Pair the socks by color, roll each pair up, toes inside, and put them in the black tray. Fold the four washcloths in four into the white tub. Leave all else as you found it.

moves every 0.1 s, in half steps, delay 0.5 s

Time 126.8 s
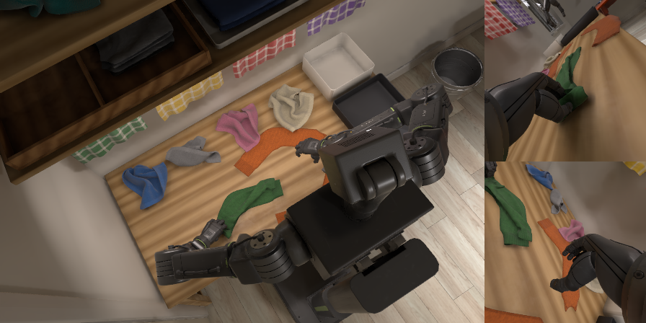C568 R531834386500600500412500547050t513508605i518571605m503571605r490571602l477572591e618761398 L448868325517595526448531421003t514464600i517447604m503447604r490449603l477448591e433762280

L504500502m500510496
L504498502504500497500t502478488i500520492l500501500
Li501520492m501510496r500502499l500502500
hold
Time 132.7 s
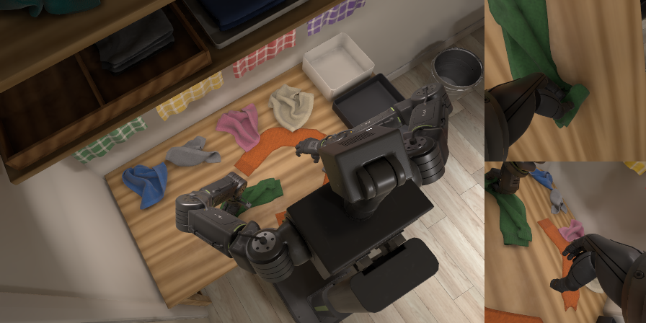C568 R531834386499600500412499547050t513508605i518571605m503571605r490571602l477572591e618761398 L455864335453553429471415455000t517463603i513450605m504454604r489458602l477457591e443762317

L500498498500500498500m500495500r500498500l500496500
L504498502504500497500t500505500i500494500m500490500r500493500l500492500
L507494509511500491500m500489500r500493500l500493500
L512490516520500486500i500495500m500489500l500495500
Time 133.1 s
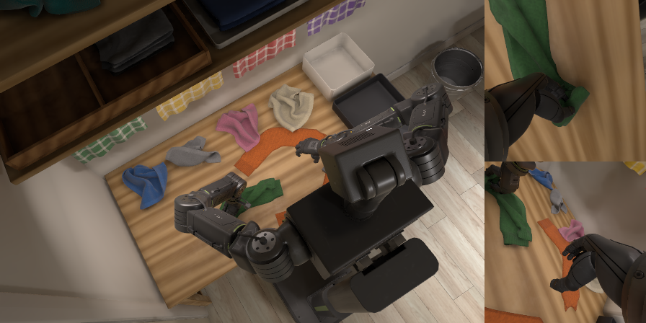C568 R531834386499600500412499547050t513508605i518571605m503571605r490571602l477572591e618761398 L454863335453553430471415455015t513474604i517446605m503447605r489446602l477446592e442762317

L516486520526500483500m500492501
L516480520529500481500
L512476516529500479500
L509468509529500479500m500502500
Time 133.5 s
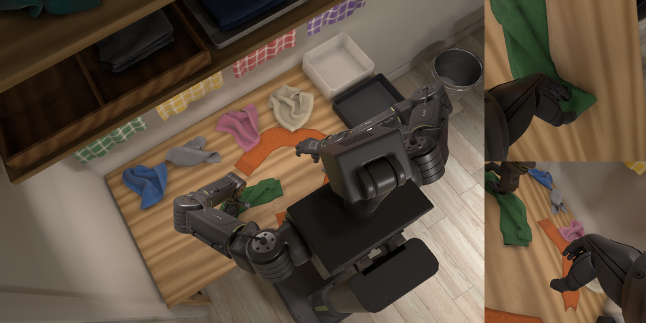C568 R531834386499600500412499547050t513508605i518571605m503571605r490571602l477572591e618761398 L454862335454554430470416455026t512480604i518441605m503440604r489441602l477439592e441761316

L504464502531500480500m500505500
L499462496531500480500m500506500
L495462491529500479500
L494466487527500481500
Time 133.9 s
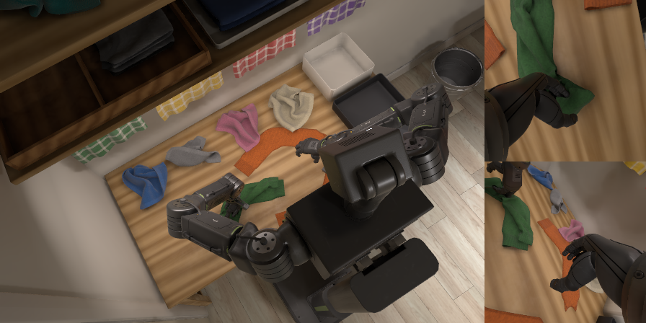C568 R531834386499600500412500547050t513508605i518571605m503571605r490571602l477572591e618761398 L456861338459567438463426444038t512484604i518436605m503431605r489436602l477435592e437759312

L494470485524500483500
L494476487520498484500
L495482489516500488500
L497490494
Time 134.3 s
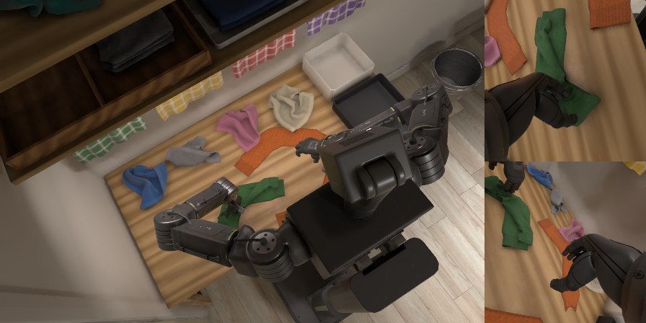C568 R531834386499600500412499547050t513508605i518571605m503571605r490571602l477572591e618761398 L458855340468582452455442432036t512485604i518436605m503435605r489436602l477435592e431754302

L499494496504500499500
hold
hold
L502500498
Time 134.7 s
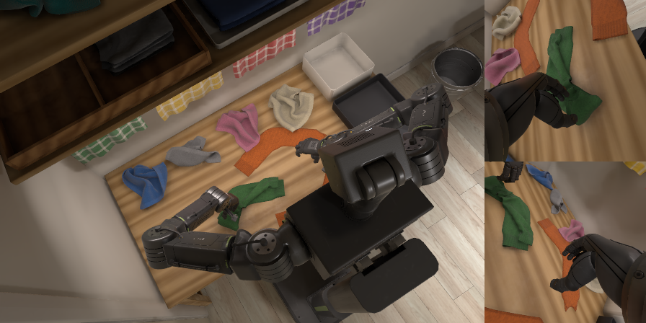C568 R531834386500600500412500547050t513508605i518571605m503571605r490571602l477572591e618761398 L457850339477591466450458424035t512485604i518436605m503436605r489436602l477435592e427749291

Lt501498500i500502500m500503500r500503500l500502500
L499502492506500497500t501496500i500504500m500504500r500504500l500504500
L496506485513498492500t500499500i500500501m500501500r500504500
L493510477520498486500t501491499i500504500m500502500
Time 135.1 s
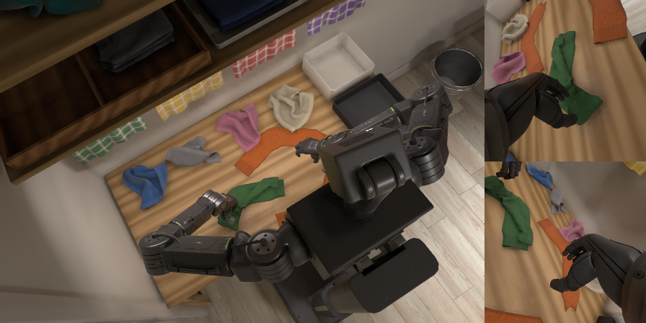C568 R531834386500600500412500547050t513508605i518571605m503571605r490571602l477572591e618761398 L456849338479593469449463422035t512485604i518436605m503436605r489436602l477435592e426748288

L491512475524496483500t500499500i500502500
L489516472529496481500t500494499i500505499m500503499
L491520473531496482500t499502501i500501500m500501500
L491522475531496482500
L493526479531496482500
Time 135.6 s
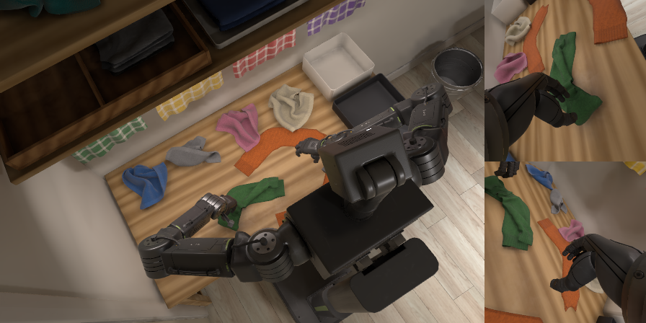C568 R531834386500600500412500547050t513508605i518571605m503571605r490571602l477572591e618761398 L456850337481594472449466421030t513482604i518439605m503439605r489440602l477438592e426748285

L492528485531496482500t500501500i500499500e502506518
L493528489531496482500e508524513
L497528490531498482500e514536502
L499530490531498482500e519546496
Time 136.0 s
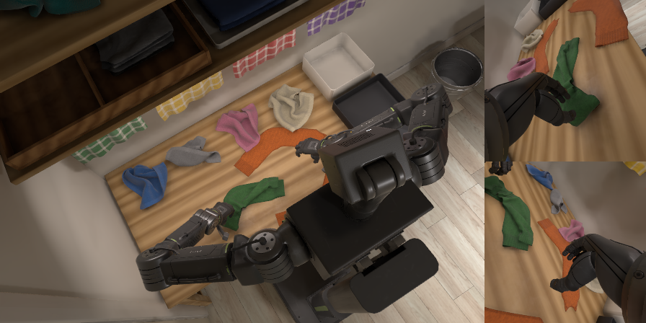C568 R531834386500600500412500547050t513508605i518571605m503571605r490571602l477572591e618761398 L454853333493599490448487416024t513479604i518442605m504441605r489441602l477438592e426748278

L501530490528498483500e521550495
L501530492522496485500e523550495
L500528496515498492500
L502526498
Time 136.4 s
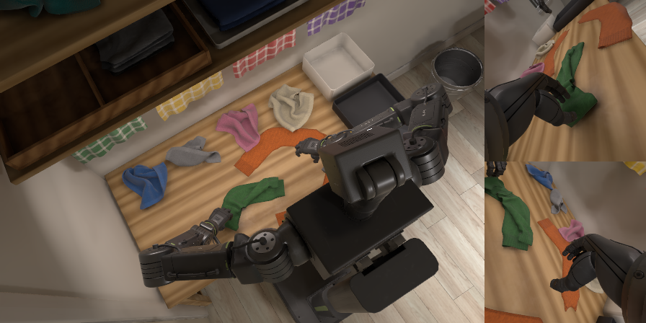C568 R531834386500600500412500547050t513508605i518571605m503571605r490571602l477572591e618761398 L453858331504600508450509414026t512480605i518441605m503441605r489441602l477438592e427749279

L502522500
L502516500500500500500t500498500i500502500m500502500r500502500l500502500
L502508500502500498500t501495499m500501500r500506500l500506500
Lt500498500m500502500r500502500l500502500
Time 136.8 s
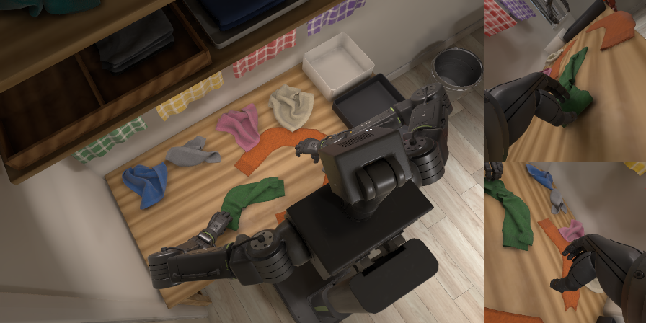C568 R531834386500600500412500547050t513508605i518571605m503571605r490571602l477572591e618761398 L453864330513596524453527416026t512480604i518441605m503441605r489441602l477438592e430757279

L502502500502500498500t500495499i500503499r500505500l501505500
L504500502t501485496i500508498m500505499
L505500505t503474490i499514496m500508498l500504500
Lt504473487i499515495m500509497r500502500
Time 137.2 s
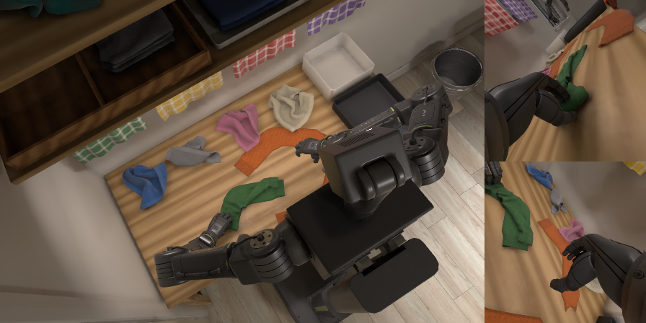C568 R531834386500600500412500547050t513508605i518571605m503571605r490571602l477572591e618761398 L453867331514596526453530417026t512480604i518441605m503442605r489441602l476439592e432762280

L503500504t503481490i499513495m500508497r500503500l500503500
L503500504i500514495r500503500l500503500
L503500504t502483491i500515495m500506498r500503500l500503500
L503498504r500503500l500503500
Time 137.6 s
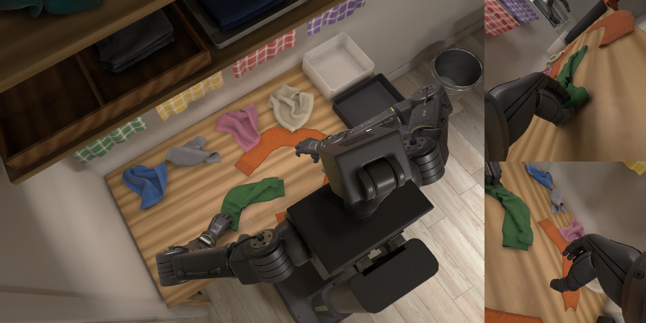C568 R531834386500600500412500547050t513508605i518571605m503571605r490571602l477572591e618761398 L454868331515595527453531417009t513468602i518448604m503445605r489447602l477445592e433763280

L505496505t502482490i499516494m501506498r500503500
L505494505t502481489i499517493m501507498r500503500l500503500
hold
L504496502t502480489
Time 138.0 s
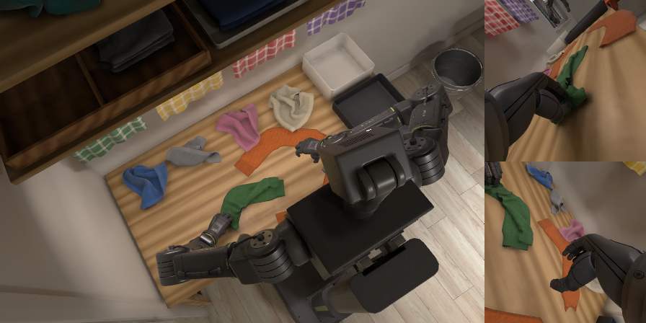C568 R531834386500600500412500547050t513508605i518571605m503571605r490571602l477572591e618761398 L454868332515595527453531417000t514461600i518449604m503450603r489450602l477449592e433763281

Lm500507497r500502499
Li497517493l500501500
Lt502480489
Li497518493m500508497
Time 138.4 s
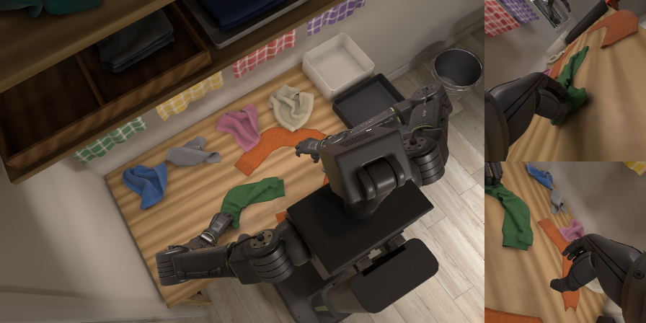C568 R531834386500600500412500547050t513508605i518571605m503571605r490571602l477572591e618761398 L455867333515595527453531417000t514461600i519450605m504452604r489453603l477452592e433763281

Lt503479488r500502500
Li499519492l500501500
Lt503479488m501508497
Ll501501500
Lt502479488i497519492r501501500
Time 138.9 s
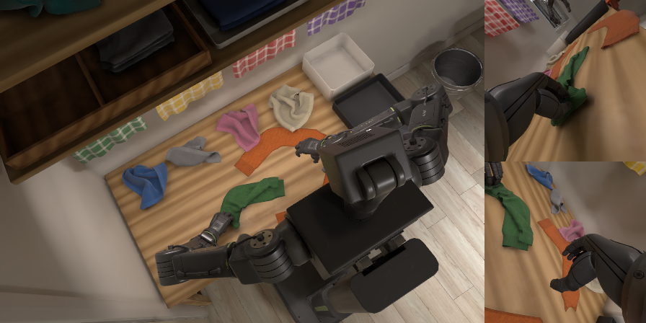C568 R531834386500600500412500547050t513508605i518571605m503571605r490571602l477572591e618761398 L455867333515595527453531417000t514461601i519450605m503452604r489455602l476454592e433762281

Lm500508496l500501500
Lt502478487r500502500
Li492515493m500509496l500501500
Lm501509496
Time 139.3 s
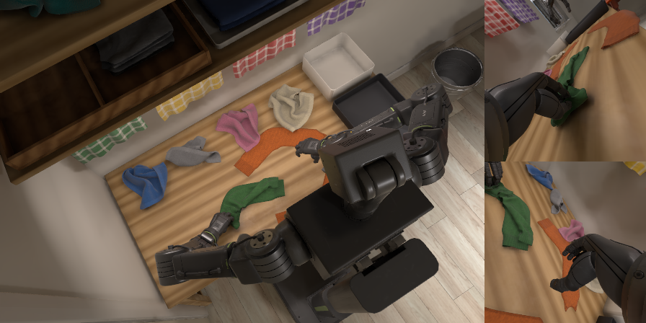C568 R531834386500600500412500547050t513508605i518571605m503571605r490571602l477572591e618761398 L455867333515595527453531417000t515460601i520450606m503453605r489456602l476455592e433762281

Li493516492l500501500
Li497518492
hold
hold
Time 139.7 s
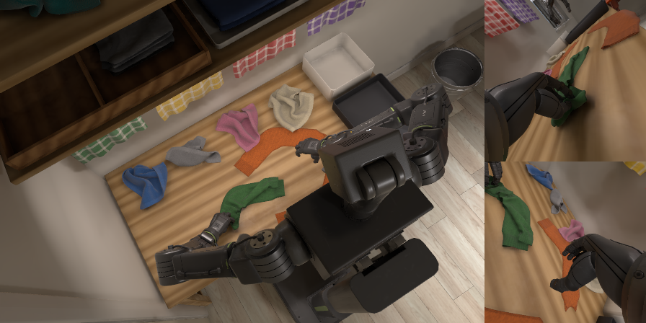C568 R531834386500600500412500547050t513508605i518571605m503571605r490571602l477572591e618761398 L455867333515595527453531417000t514460601i525454605m503453605r490457602l477455592e433762281

Li500520491
hold
hold
hold
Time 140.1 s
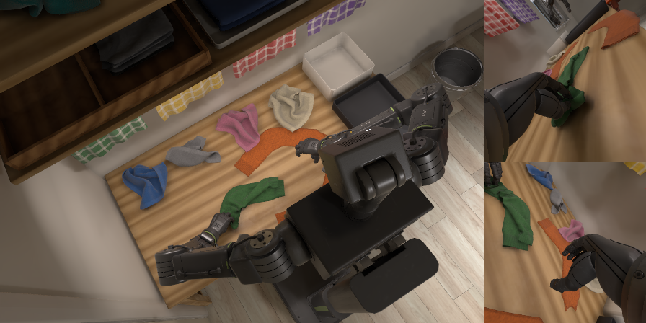C568 R531834386500600500412500547050t513508605i518571605m503571605r490571602l477572591e618761398 L455867333515595527453531417000t512459600i518451606m503453605r489457603l477457592e433762281

L502494500496500503500
L504486502489500507500
L505476507483498510500
L507470511478498513500
L510470515474500515500
L514470518474500517500
L515474522474500517500
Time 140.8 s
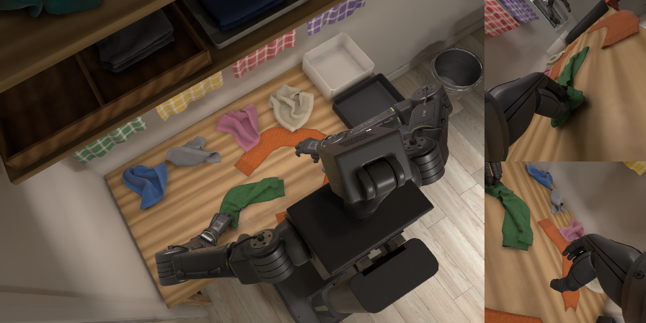C568 R531834386500600500412500547050t513508605i518571605m503571605r490571602l477572591e618761398 L455866333515595527453530417000t512459600i517450606m503453605r489457602l477457592e432762281

L519478525474500515500
L521482527472502515500t505479488
L521488529472502515500
L520492531472500517500i499521491m501510495r500501500
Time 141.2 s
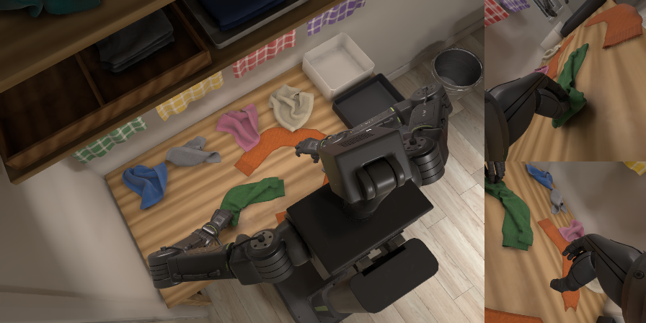C568 R531834386500600500412500547050t513508605i518571605m503571605r490571602l477572591e618761398 L456862335508599515452517414000t512459600i517450606m503453605r489458602l477457592e430756279

L520496533474500517500
L520502533474500517500l500501500
L520508531474500517500t504479487m501511495
L519514527474500517500
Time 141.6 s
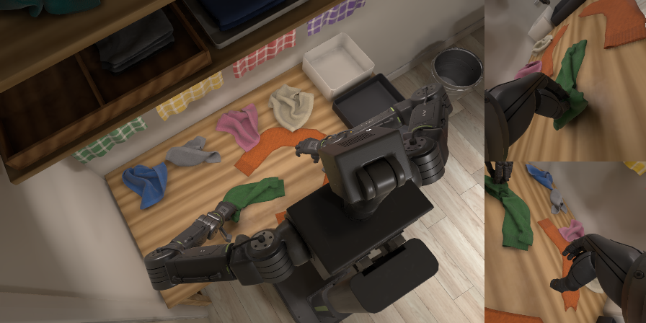C568 R531834386500600500412500547050t513508605i518571605m503571605r490571602l477572591e618761398 L458859339499600498451498413000t512458600i517450606m503453605r489458602l477457592e429755279

L517518524474500517500r500501500
L514522520476500515500t504478487i497522490
L510524513476500513500
L507520509480500512500
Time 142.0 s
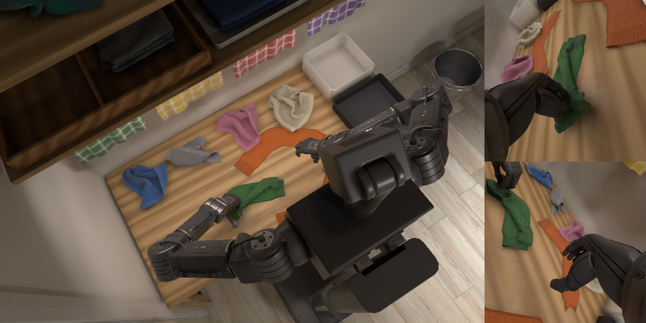C568 R531834386500600500412500547050t513508605i518571605m503571605r490571602l477572591e618761398 L461858344489598481452479415000t513458601i519450606m503452606r489458603l476457592e430758286

L503516504487500508500
L502508502493500505500
hold
hold
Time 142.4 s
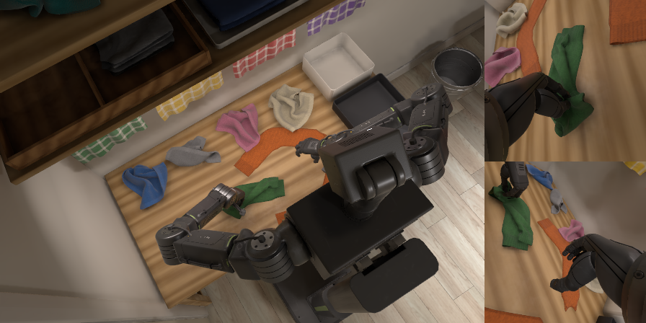C568 R531834386500600500412500547050t513508605i518571605m503571605r490571602l477572591e618761398 L463861348482593468455463419000t513458601i519450606m502453606r489459603l476458592e434761297

L500500498
hold
hold
hold
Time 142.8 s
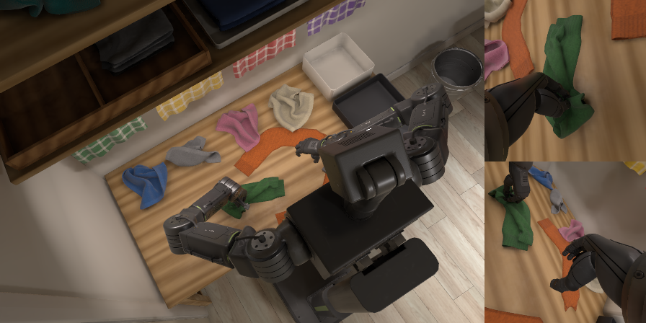C568 R531834386500600500412499547050t513508605i518571605m503571605r490571602l477572591e618761398 L464864349476587457457451424000t513458601i519450606m502453606r489459603l476458592e437764303

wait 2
L502498498504500499500t504480488i497520491m502509495
L502498500509500495500t502494496i498510495m502501497r500493500l499493501
L502496500511500493500t500515503i498495499m501490500r500486501l499483501
L502496500511500493500t499526503i498488499m501489499r499481500l500481500
L502494498511500493500t500528504i498487500m500486500r501485500l501488499
L502494498513500494500t500517501i499491500m500491500r501491499l501494499
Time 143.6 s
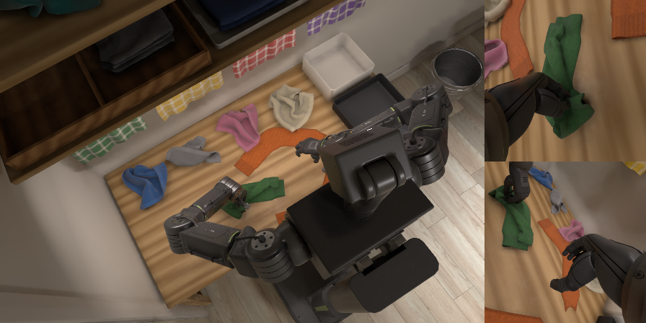C568 R531834386500600500412499547050t513508605i518571605m503571605r490571602l477572591e618761398 L464864349476587457458451424000t513458601i519450606m502453606r489459603l476458592e437764303

L500496498513500494500t500505500i499497500m500496500l501496499
L500496498513500494500
L502496500511500493500
L502494500511500493500
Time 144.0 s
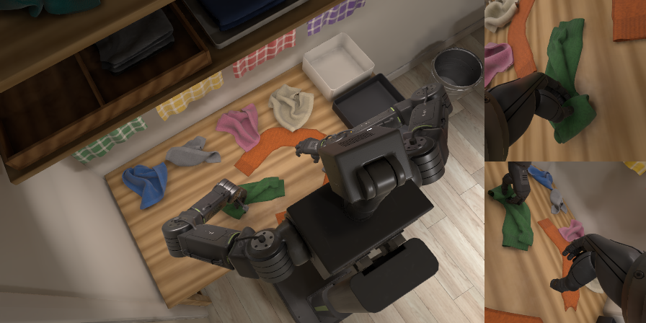C568 R531834386499600500412499547050t513508605i518571605m503571605r490571602l477572591e618761398 L464864350479590463456457421019t513475604i518443605m503444605r489443603l476440593e436764301

L502496500509500495500
L502496498
L500488496507504495500
L499476494511508491500
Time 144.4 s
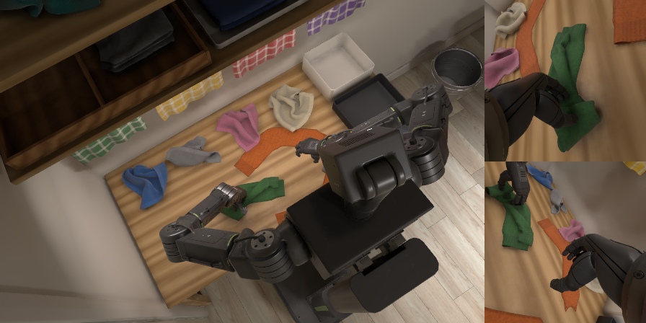C568 R531834386500600500412500547050t513508605i518571605m503571605r490571602l477572591e618761398 L464863350482594470454465418035t513485604i517437605m503437605r490437602l477436592e435763297

L499462492520514484500
L497452492525520481500
L497448492527520479500
L497450492527518481500e476452485
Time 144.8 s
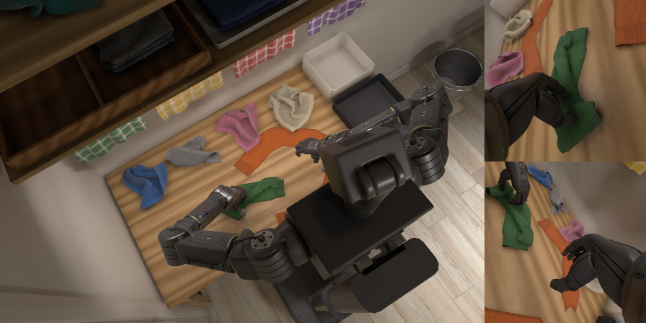C568 R531834386500600500412500547050t513508605i518571605m503571605r490571602l477572591e618761398 L464863350485595474453470417035t513485604i517437605m503437605r490437602l477435592e434763295

L499460494522514485500e484464486
L499470496515512490500e490476487
L500482498e495488491
L502490498504504497500e499496496
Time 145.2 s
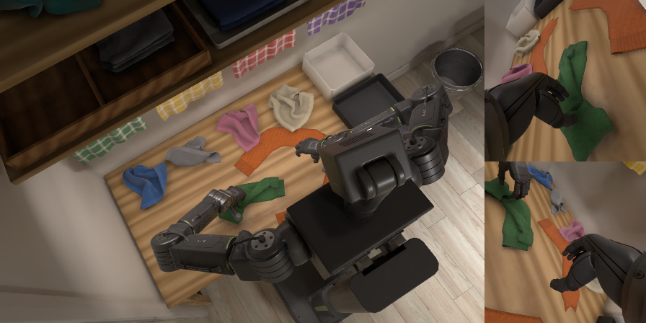C568 R531834386499600500412499547050t513508605i518571605m503571605r490571602l477572591e618761398 L464856350491599487444484419034t513484604i517437605m503437605r490437602l477435592e431758291

Le500502498
hold
hold
hold
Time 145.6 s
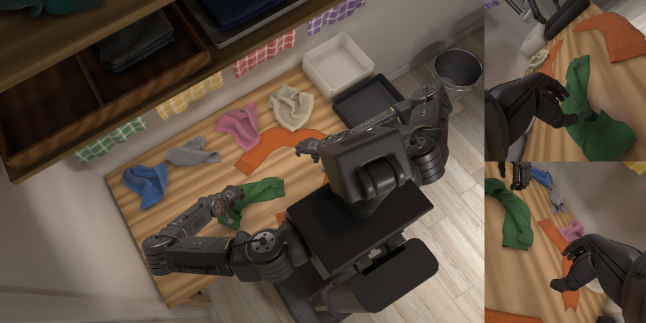C568 R531834386500600500412500547050t513508605i518571605m503571605r490571602l477572591e618761398 L464850349499600499436499423034t513484604i517437605m503437605r490437602l477435592e427751288

hold
hold
L496502485502496498500t500498500i500501500r500502500l500502500
L487506472507494495500t500493499i500504499m500501500
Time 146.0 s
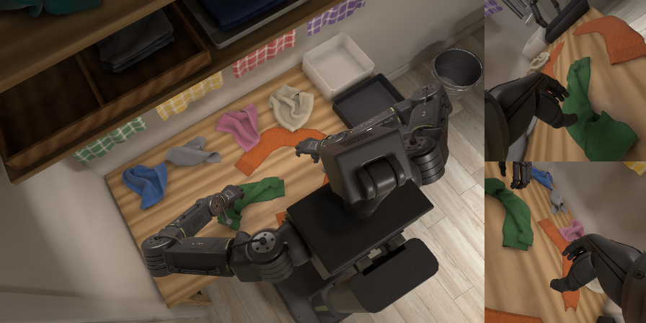C568 R531834386500600500412500547050t513508605i518571605m503571605r490571602l477572591e618761398 L464849349500600501435501424034t513484604i517437605m503437605r490437602l477435592e427751287

L476512453511490491500t500499500i500501500m500500501r500501500
L469516442515488490500t500494500i500503500m500502500
L462522435517488490500t500502501i500500501
L460528435517488490500m500501500
L465540443518486488500
L471550454518486488500t500501500
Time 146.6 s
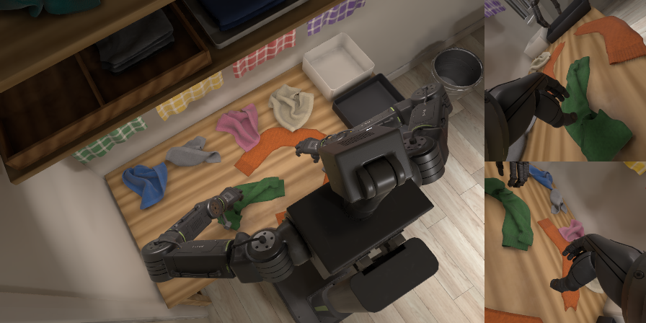C568 R531834387500600500412500547050t513508605i518571605m503571605r490571602l477572591e618761398 L463850347502600503437503422029t513481604i517439605m503438605r490439602l477437592e427752283

L482558469515488492500
L490558481e552562484
L499550490504496499500
L503538494t500498500i500502500m500502500r500502500l500502500
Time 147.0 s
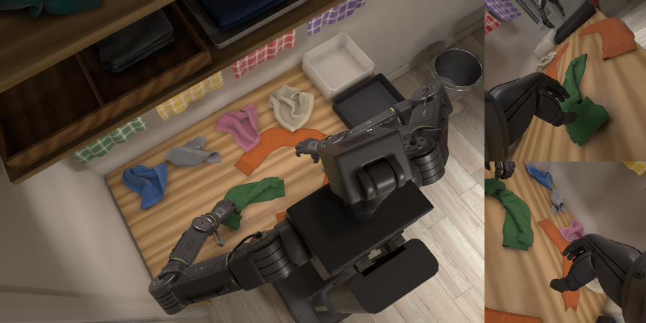C568 R531834386500600500412500547050t513508605i518571605m503571605r490571602l477572591e618761398 L457854336508599512443515419029t513482605i517439606m503439605r490439602l477437592e433759265

L502522498502500498500t500495499i500505499r500507500l500507500
L504510502504500499500t500498500i500503500m500502500r500502500l500502500
L504502502506500497500t500498500i500503500r500505500l500504500
L504500502508500497500t500494499i500504499m500502499r500504500l500504500e521518497
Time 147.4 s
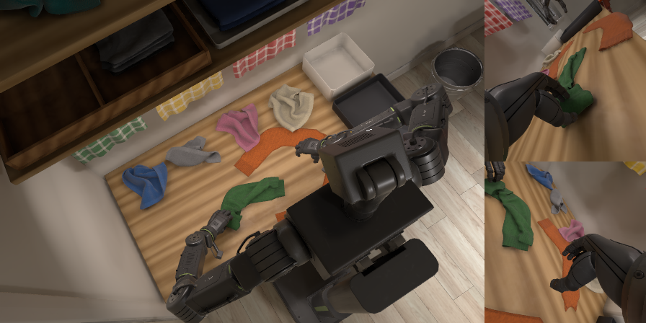C568 R531834386500600500412500547050t513508605i518571605m503571605r490571602l477572591e618761398 L454864331512597521449524417030t513482605i517439606m503439605r490439602l477437592e443770258

L504502502509500495500t501488497i500507498m500503499r500505500l500505500
L504502502511500495500t501486496i500508498m500504499r500504500l500504500
L504500502511500493500e524520499
L504500502513500494500i500505499m500503500r500503500l500502500
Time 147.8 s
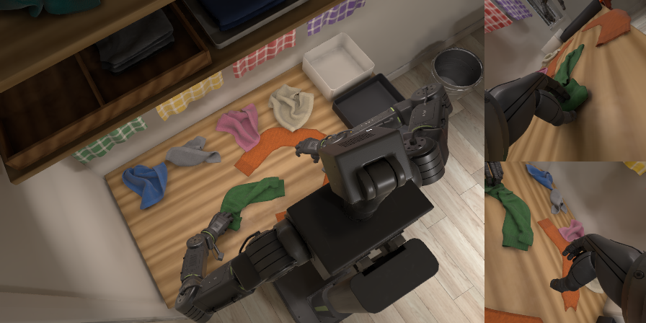C568 R531834386500600500412500547050t513508605i518571605m503571605r490571602l477572591e618761398 L454867331514596522450526417024t513479604i517443606m503441605r490443602l477441592e447775258

L502500502513500492500t500496499m500503500
L504502500515500490500t500496499i500505499r500502500l500502500e529526508
L502502500520498488500t501495499m500502500r500502500
L502502500522500487500t501494499i500505499m500502500r500503500l500502500e540536521
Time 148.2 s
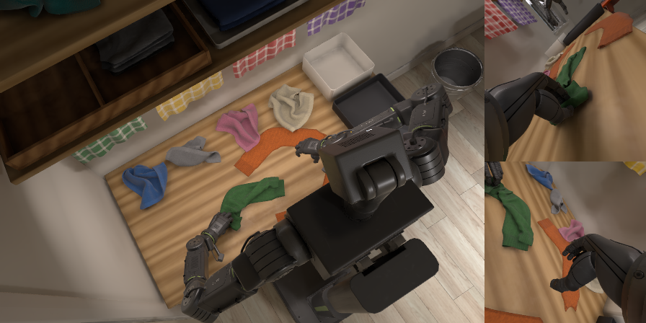C568 R531834386500600500412500547050t513508605i518571605m503571605r490571602l477572591e618761398 L454868332516595528451532419008t513468601i517449604m503445604r490448602l476447592e450778258

L504500500520500486500i500506498m500502499
L506500503515500490500t501493498m500503499r500503499l501502500
Li500507498l501502500
L503498504
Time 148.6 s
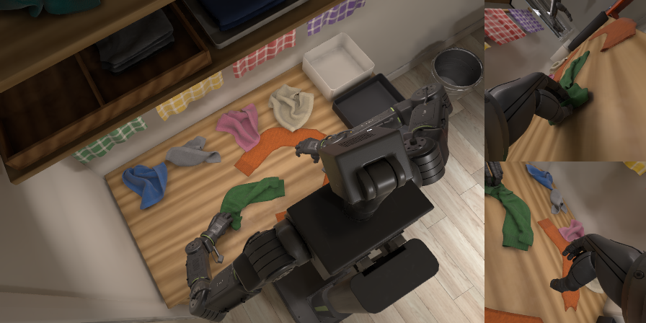C568 R531834386500600500412500547050t513508605i518571605m503571605r490571602l477572591e618761398 L455868333521591536453542422004t513466602i517451604m503447604r490450603l476449592e454781259

L502496502502500500500m500502500r500502500l500501500
L502498500i499507498l500501500
Lt500492497r500502500l500501500
Li499508497m500503499l500501500
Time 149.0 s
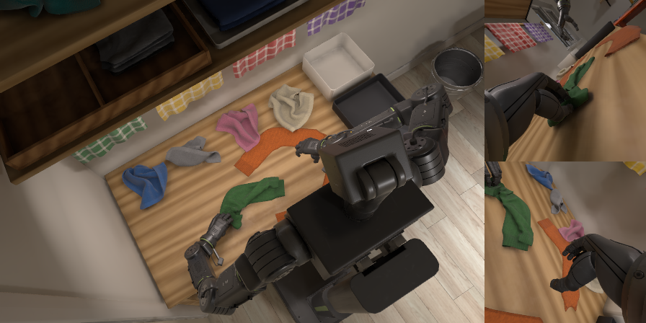C568 R531834386500600500412500548050t513508605i518571605m503571605r490571602l477572591e618761398 L455868334528584546456554428003t514466602i518451605m503449604r489452602l477451592e460786262

Lr500502499l500501500
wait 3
L500494500494500503500t501491497
L502490500487500506500r500502500
L504484502478500513500l500501500
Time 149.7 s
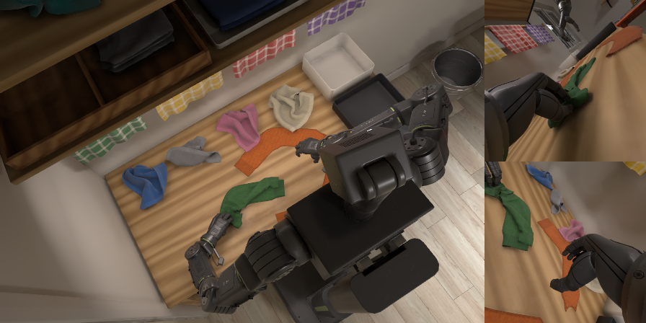C568 R531834386500600500412500547050t513508605i518571605m503571605r490571602l477572591e618761398 L456867334528584547457555428002t513466602i517452605m503451604r489454602l477454592e461787263

L505480505474500517500
L507476509469500520500
L509476509469500520500
L511478511469500520500
L512478514469500520500
L512480516467500520500
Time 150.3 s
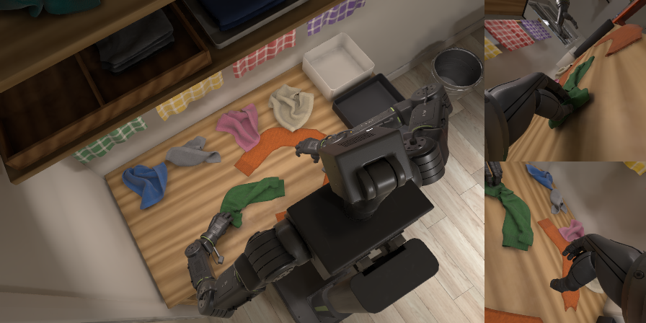C568 R531834386500600500412500547050t513508605i518571605m503571605r490571602l477572591e618761398 L456866334525588541455548425002t513466603i517451605m503451604r489455603l477454592e459785259

L512482516467500520500e426438561
L512484516469500518500e437446569
L512486516469500518500i500508498e458464561
L514488516468498518500e482488548
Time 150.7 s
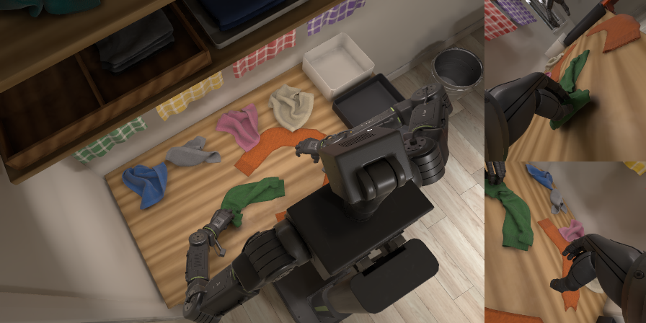C568 R531834386500600500412500547050t513508605i518571605m503571605r490571602l477572591e618761398 L456863335514596523450527418002t513466603i517452605m503451604r489455603l477455592e450776256

L514490518467498522500
L514492520467498522500t501490496i499508497m500503499r500501500
L514496520467498522500l500501500
L513498522469500522500
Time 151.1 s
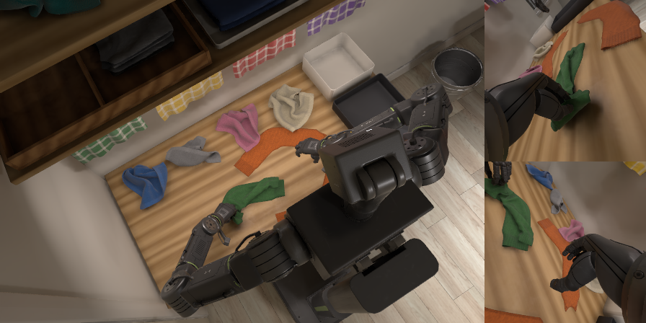C568 R531834386500600500412500548050t513508605i518571605m503571605r490571602l477572591e618761398 L458861338503600506448507415002t513466603i517452605m503451604r489455602l477455592e438766265

L513500522469500522500r501501500
L515502522467500522500t501489496
L515504522467500520500
L516506520467500520500i500508497
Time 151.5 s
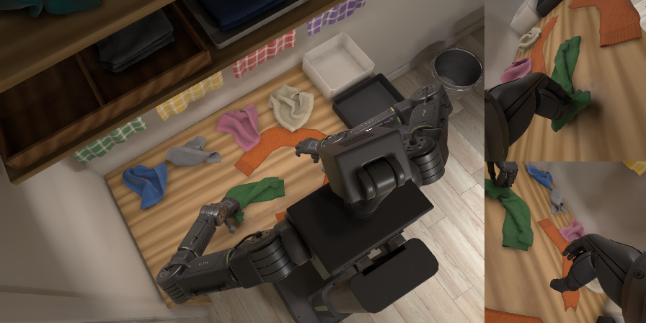C568 R531834386500600500412500547050t513508605i518571605m503571605r490571602l477572591e618761398 L460859340490598484449482416001t514466603i518453605m503452604r489455602l477455592e436766272

L514508518467500520500r500501499
L514512518469500522500
L512514516469500520500
L511516511471500521500e537510577
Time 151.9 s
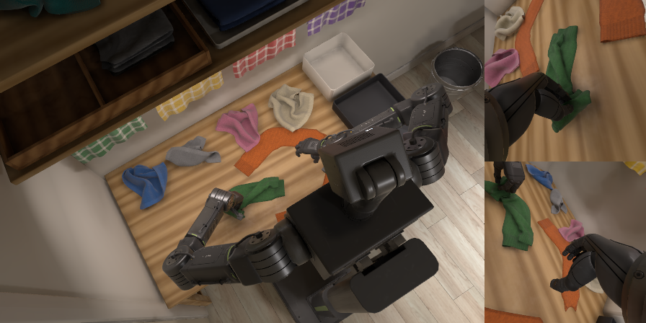C568 R531834386500600500412500548050t513508605i518571605m503571605r490571602l477572591e618761398 L461859344478591465453459422001t513467603i517453605m503452604r490456603l477456592e438771282

L509514509474500517500e533502575
L505514507478500515500e526498564
L503510504485500510500e522498549
L502506500491500507500
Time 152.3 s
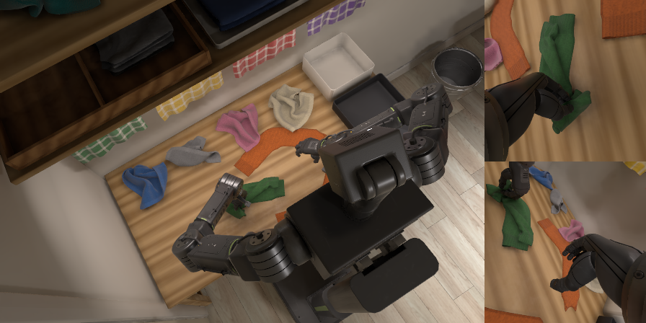C568 R531834386500600500412500547050t513508605i518571605m503571605r490571602l477572591e618761398 L463860347470581450458442431001t514467603i518453605m503452604r490457602l477456592e443775294

hold
L500500498
hold
hold
